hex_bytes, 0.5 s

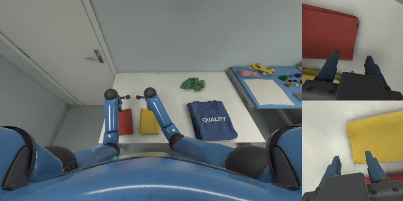R -7 713 408, 0 99 17, 0 17 -99, 56. L -247 713 396, -3 98 17, -15 -17 97, 59. Base. Head 0 57. Camera 1632, 0 84 54, 100 0 0

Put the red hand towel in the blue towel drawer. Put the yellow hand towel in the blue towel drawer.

7C082A96563E8067FD6847EF80496B9BA8027D0584800800800800800
